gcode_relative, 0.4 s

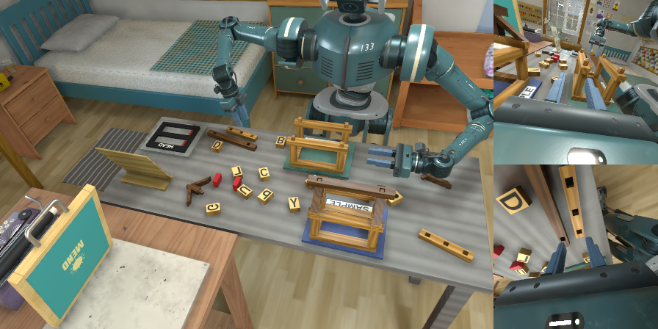R 234 -373 100, 4 27 -96, -99 15 0, 38. L 341 141 132, 6 -100 0, -100 -6 0, 37. Base. Camera 1253 183 1001, -62 -35 -70, -38 92 -12

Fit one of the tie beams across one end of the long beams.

T1 G91 G1 X-12.2 Y-33.6 Z-30.4 A1.7 B-0.3 C-1.6 S38.0
